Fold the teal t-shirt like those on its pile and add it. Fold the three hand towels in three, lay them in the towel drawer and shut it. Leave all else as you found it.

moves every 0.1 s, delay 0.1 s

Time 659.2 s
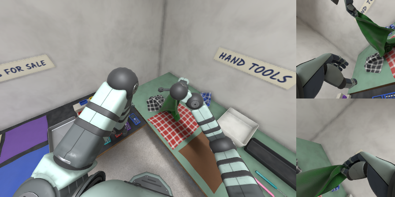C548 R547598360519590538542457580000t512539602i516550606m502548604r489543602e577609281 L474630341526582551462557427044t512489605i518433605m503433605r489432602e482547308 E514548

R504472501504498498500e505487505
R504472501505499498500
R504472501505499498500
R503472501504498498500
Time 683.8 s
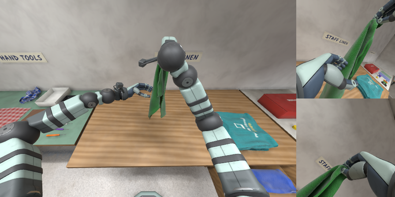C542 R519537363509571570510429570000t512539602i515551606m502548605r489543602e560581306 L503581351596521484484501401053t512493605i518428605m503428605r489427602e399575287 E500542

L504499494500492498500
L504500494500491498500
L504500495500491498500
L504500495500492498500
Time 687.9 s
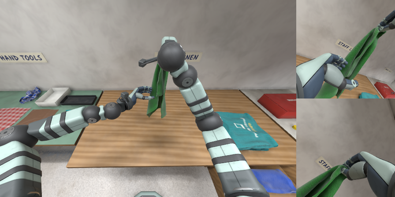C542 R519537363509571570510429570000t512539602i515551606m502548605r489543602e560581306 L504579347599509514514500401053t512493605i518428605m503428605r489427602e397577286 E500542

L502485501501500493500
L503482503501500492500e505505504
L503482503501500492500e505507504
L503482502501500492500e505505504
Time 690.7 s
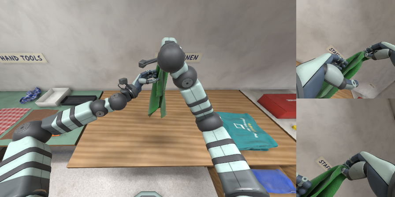C542 R519538363509571570510429570000t512539602i515551606m502548605r489543602e560582306 L509557352597479514514500401053t512493605i518428605m503428605r489427602e404579291 E500542

hold
hold
hold
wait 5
L503499499
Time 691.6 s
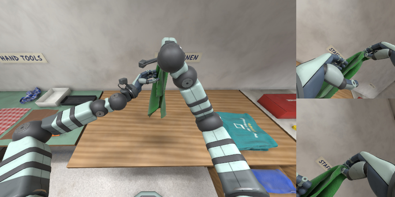C542 R519538363509571570510429570000t512539602i515551606m502548605r489543602e560582306 L509557352597479514514500401053t512493605i518428605m503428605r489427602e404579291 E500542

L506499500
L508499500
L508499500
L507499500
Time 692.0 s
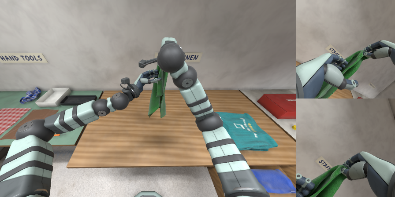C542 R519538363509571570510429570000t512539602i515551606m502548605r489543602e560582306 L512557352597479514514500401053t512493605i518428605m503428605r489427602e406579293 E500542

L507499500
L508499500
L508499499
L508499498
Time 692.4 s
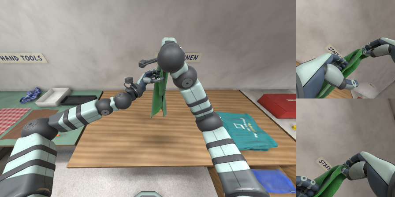C542 R519538363509571570510429570000t512539602i515551606m502548605r489543602e560582306 L515557353597479514514500401053t512493605i518428605m503428605r489427602e408579294 E500542

L507499497
L507499497
L507499498
hold
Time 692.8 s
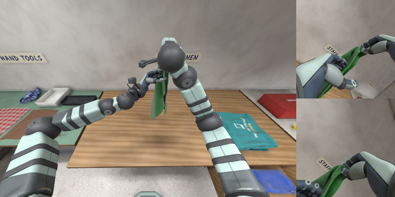C542 R519538363509571570510429570000t512539602i515551606m502548605r489543602e560582306 L517557352597479514514500401053t512493605i518428605m503428605r489427602e410579295 E500542

L502500499
hold
hold
L500499498
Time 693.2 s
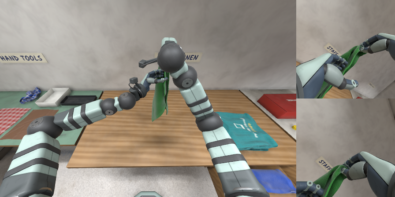C542 R519538363509571570510429570000t512539602i515551606m502548605r489543602e560582306 L518557352597479514514500401053t512493605i518428605m503428605r489427602e411579296 E500542

hold
hold
hold
hold
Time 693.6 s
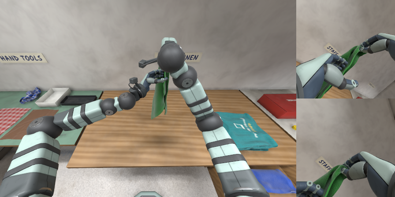C542 R519538363509571570510429570000t512539602i515551606m502548605r489543602e560582306 L518557352597479514514500401053t512493605i518428605m503428605r489427602e411579296 E500542

hold
hold
hold
hold
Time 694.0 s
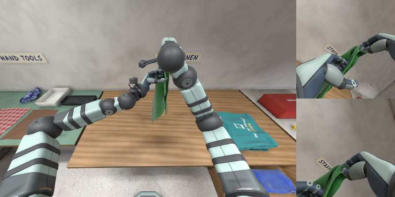C542 R519538363509571570510429570000t512539602i515551606m502548605r489543602e560582306 L518557352597479514514500401053t512493605i518428605m503428605r489427602e411579296 E500542

hold
hold
hold
hold
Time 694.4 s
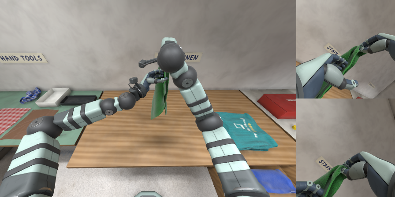C542 R519538363509571570510429570000t512539602i515551606m502548605r489543602e560582306 L518557352597479514514500401053t512493605i518428605m503428605r489427602e411579296 E500542

hold
hold
hold
hold
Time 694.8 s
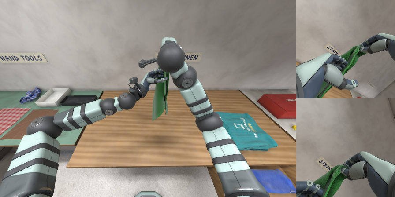C542 R519538363509571570510429570000t512539602i515551606m502548605r489543602e560582306 L518557352597479514514500401053t512493605i518428605m503428605r489427602e411579296 E500542

hold
hold
hold
hold
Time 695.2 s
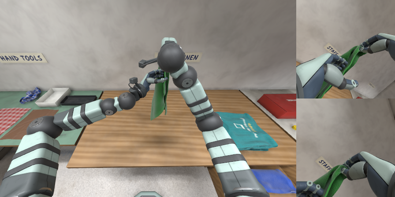C542 R519538363509571570510429570000t512539602i515551606m502548605r489543602e560582306 L518557352597479514514500401053t512493605i518428605m503428605r489427602e411579296 E500542

hold
hold
hold
hold
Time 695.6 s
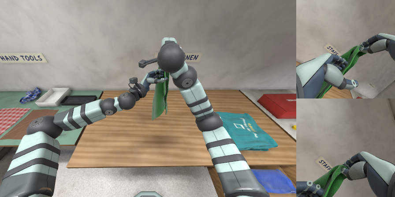C542 R519538363509571570510429570000t512539602i515551606m502548605r489543602e560582306 L518557352597479514514500401053t512493605i518428605m503428605r489427602e411579296 E500542

hold
L501500498501499500500
L501504498500498501500
L502509497499496503500
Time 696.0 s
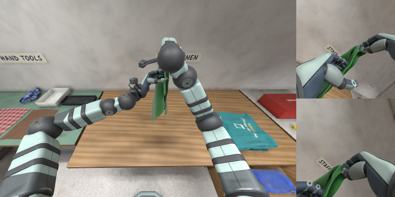C542 R519538363509571570510429570000t512539602i515551606m502548605r489543602e560582306 L518558352597480515516500401053t512493605i518428605m503428605r489427602e411579296 E500542

L502512497499495503500
L503512497500496503500
L503512497500496504500e504506502
L503511497499495504500e504505502
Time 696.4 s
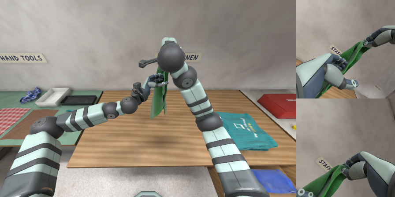C542 R519537363509571570510429570000t512539602i515551606m502548605r489543602e560582306 L519563352596485522522500403053t512493605i518428605m503428605r489427602e412580297 E500542

L503511497499495503500e506505503
L503511496499495503500e506504503
L502511496499495503500
L503511497499496503500
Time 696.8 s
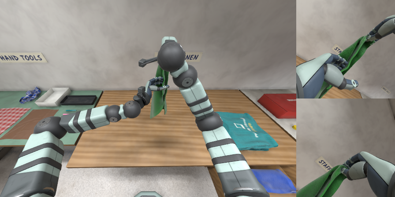C542 R519537363509571570510429570000t512539602i515551606m502548605r489543602e560581306 L520567351595489529529500404053t512493605i518428605m503428605r489427602e414581297 E500542

L503511497499496504500
L503511496499495504500
L503510496499495503500
L503510496499495503500
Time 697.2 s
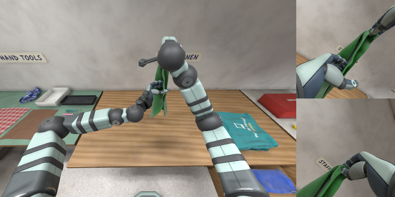C542 R519537363509571570510429570000t512539602i515551606m502548605r489543602e559581306 L521572351593495535535500406053t512493605i518428605m503428605r489427602e416582298 E500542

L503510496499496503500
L503510497499496503500
L503510497498495503500
L503509496498495503500
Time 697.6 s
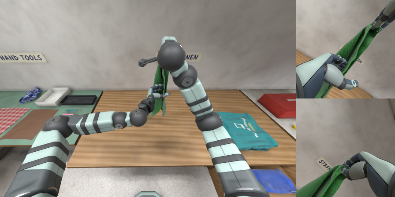C542 R519537363509571570510429570000t512539602i515551606m502548605r489543602e559581306 L522577350591500541541500409053t512493605i518428605m503428605r489427602e418582299 E500542

L503509496499495503500
L503508496499495503500
L503508496499496503500
L503508496499496503500
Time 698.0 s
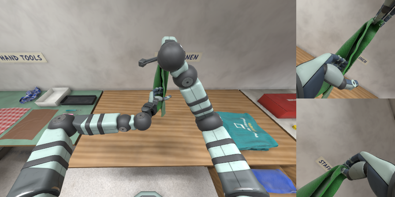C542 R519537363509571570510429570000t512539602i515551606m502548605r489543602e559581306 L523581349588505548548500412053t512493605i518428605m503428605r489427602e422582301 E500542

L502505497
hold
hold
hold
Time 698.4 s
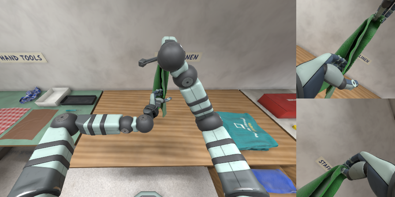C542 R519537363509571570510429570000t512539602i515551606m502548605r489543602e559581306 L523583349586507550550500414053t512493605i518428605m503428605r489427602e424581302 E500542

hold
hold
hold
hold
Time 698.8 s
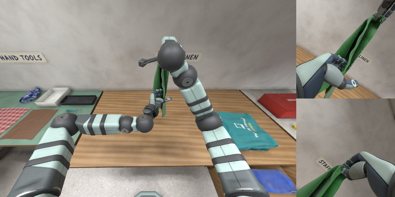C542 R519537363509571570510429570000t512539602i515551606m502548605r489543602e559581306 L523583349586507550550500414053t512493605i518428605m503428605r489427602e424581302 E500542

hold
hold
hold
hold
hold
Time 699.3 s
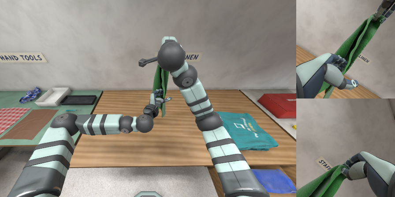C542 R519537363509571570510429570000t512539602i515551606m502548605r489543602e559581306 L523583349586507550550500414053t512493605i518428605m503428605r489427602e424581302 E500542

hold
hold
hold
hold
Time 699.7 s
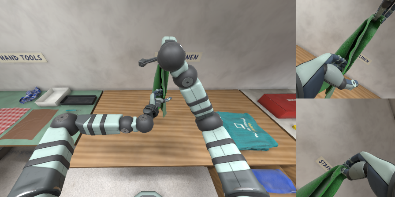C542 R519537363509571570510429570000t512539602i515551606m502548605r489543602e559581306 L523583349586507550550500414053t512493605i518428605m503428605r489427602e424581302 E500542

hold
hold
hold
hold
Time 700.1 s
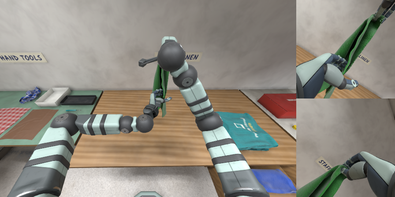C542 R519537363509571570510429570000t512539602i515551606m502548605r489543602e559581306 L523583349586507550550500414053t512493605i518428605m503428605r489427602e424581302 E500542

hold
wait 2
L501500499499496500500r500502500
L501501499499493500500t500495500i500503500m500502500r500505500
L502501499499492501500t500499500i500501500r500501500
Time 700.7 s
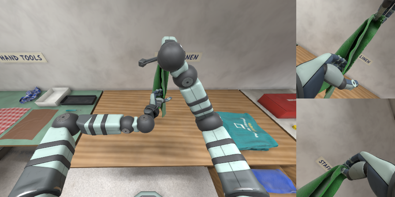C542 R519537363509571570510429570000t512539602i515551606m502548605r489543602e560581306 L524583349584507553553499416052t512493605i518428605m503428605r489428602e425582302 E500542

L502501499500492501500t500497500i500502500r500502500
L502502498499491501500t501489499i500506500m500504500r500505500
L501501499499491501500t500498500i500503500m500503500r500502500
L501501499499492501500t500496500i500503500m500503500r500504500
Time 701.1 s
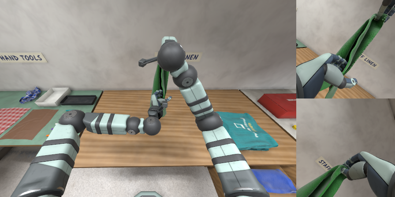C542 R519537363509571570510429570000t512539602i515551606m502548605r489543602e559581306 L524584349577509563564500423041t513486604i518433605m503432605r489433602e431579304 E500542

L501500499500493501500t499502500r500501500
L500500499500495501500m500502500
L499500500500498500500t500499500i500502500r500502500
L498500500i500501500r500503500
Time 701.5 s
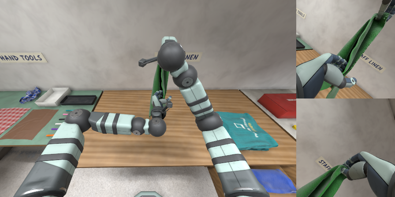C542 R519537363509571570510429570000t512539602i515551606m502548605r489543602e559581306 L524585350571511570570500429040t512487604i518434605m503434605r489435602e436579305 E500542

L497500500t501491499i500505499m500502499r500505500
L497500500t500498500i500503500m500503500r500502500
L498500500t500497500m500502500r500503500
L498499500t500489498i500507499m500504500r500504500
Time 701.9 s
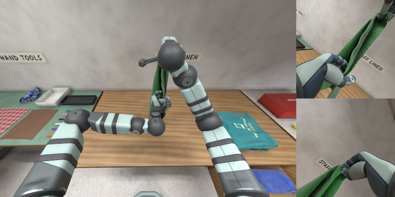C542 R519537363509571570510429570000t512539602i515551606m502548605r489543602e559581306 L523585350571510570570500429032t513482604i518438605m504436605r489438602e435579305 E500542

L498499500t500498500i500502500m500502500r500503500
L498500500t500499500i500504500m500505500r500503500
L498500501t500500501i500503501m500505500r500503500
L498500501i500504500m500505500r500503500
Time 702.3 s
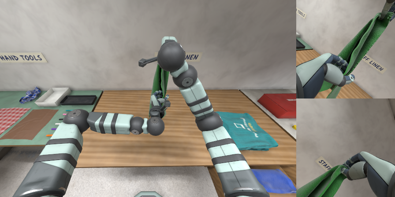C542 R519537363509571570510429570000t512539602i515551606m502548605r489543602e559581306 L522585351571510570570500429023t513478604i518443605m504442605r489443602e434579305 E500542

Lt500499500i500501500m500501500r500504500
L499499499t500490497i500506498m500503499r500505500
Lt499500500i500501500m499500500r500501500
Lt500495499i500504499m500502500r500502500
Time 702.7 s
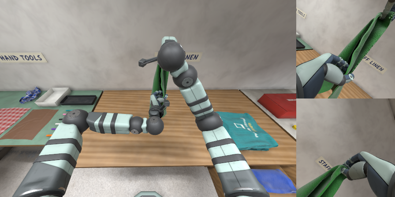C542 R519537363509571570510429570000t512539602i515551606m502548605r489543602e559581306 L522585352571510570570500429014t513472603i518447605m504445605r489447602e434579304 E500542

Lt501490497i500506498m500503499r500502500
Lt500502500i500499500m500499500r500499500
Lt500506502m500500501r500497500
Li500495502
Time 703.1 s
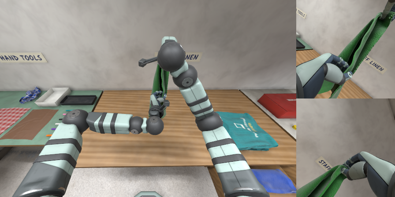C542 R519537363509571570510429570000t512539602i515551606m502548605r489543602e559581306 L522585352571510570570500429010t513470603i518449604m503445605r489448602e434579304 E500542

hold
hold
L499500499
hold
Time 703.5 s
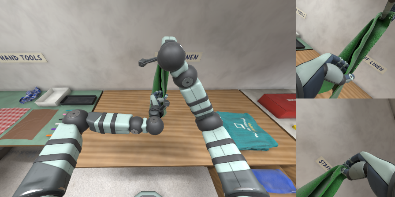C542 R519537363509571570510429570000t512539602i515551606m502548605r489543602e559581306 L522585352571510570570500429018t513476605i518446606m503446606r489445602e434579304 E500542

hold
L500499498
hold
hold
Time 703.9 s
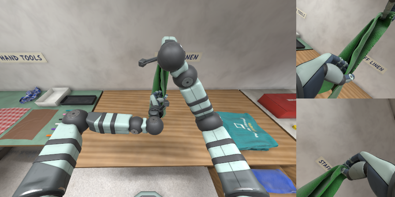C542 R519537363509571570510429570000t512539602i515551606m502548605r489543602e559581306 L521585352571510570570500429018t513476605i518446606m503446606r489445602e434579304 E500542

hold
hold
hold
hold
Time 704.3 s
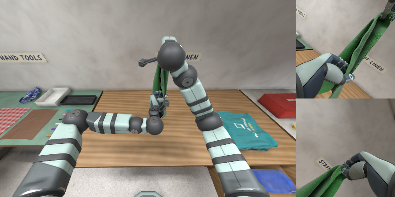C542 R519537363509571570510429570000t512539602i515551606m502548605r489543602e559581306 L521585352571510570570500429018t513476605i518446606m503446606r489445602e434579304 E500542

hold
hold
hold
hold
hold
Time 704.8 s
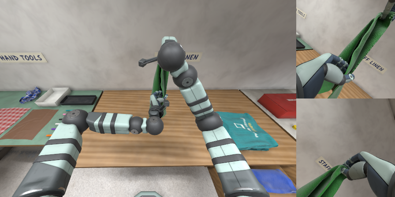C542 R519537363509571570510429570000t512539602i515551606m502548605r489543602e559581306 L521585352571510570570500429018t513476605i518446606m503446606r489445602e434579304 E500542

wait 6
Lt500498500i500502500m500502500r500501500
L500500500t500495499i500503499m500502499r500504500
Lt501488497i500506498m500504499r500507500
L500499500t500497500i500503500m500503500r500502500
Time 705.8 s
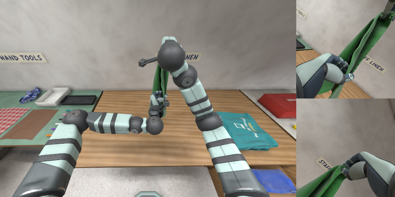C542 R519537363509571570510429570000t512539602i515551606m502548605r489543602e559581306 L521585352571510570570500429013t513473604i518448605m503447605r489448602e434579304 E500542

L499499501t500498500i500501500m500501500r500504500
Lt501490496i500506498m500503498r500503500
L499500500t502478490i499513495m500507497r500504500
L500499500t503476488i499514494m500508497
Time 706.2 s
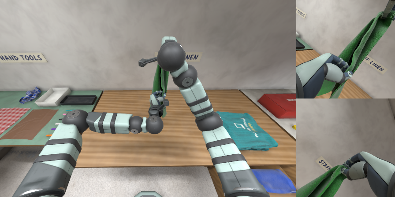C542 R519537363509571570510429570000t512539602i515551606m502548605r489543602e559581306 L521585353571510570570500429002t513466603i518452604m503451604r489452602e433580304 E500542

L500499501t503478489
Lr500501500
Lt503478488i500514494m501506497r500502500
Li500515494m501507497
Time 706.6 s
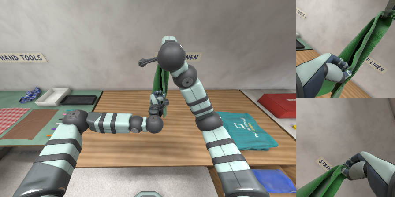C542 R519537363509571570510429570000t512539602i515551606m502548605r489543602e559581306 L521585353571510570570500429000t513465603i517452604m503452604r489454602e433580304 E500542

Lt503478488
hold
Lt502477488r500501500
hold
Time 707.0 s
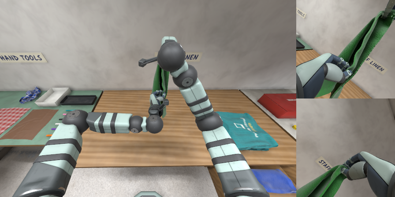C542 R519537363509571570510429570000t512539602i515551606m502548605r489543602e559581306 L521585353571510570570500429000t514465603i519452605m503452604r489456602e433580304 E500542

hold
hold
Lm500508497
hold
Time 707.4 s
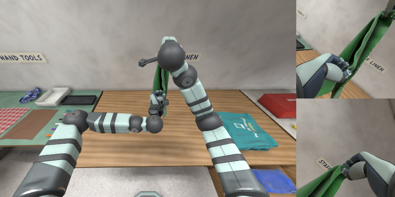C542 R519537363509571570510429570000t512539602i515551606m502548605r489543602e559581306 L521585353571510570570500429000t514464603i519452605m503452604r489457602e433580304 E500542

Li497515494
hold
Lt503477488r500501500
Li501516493
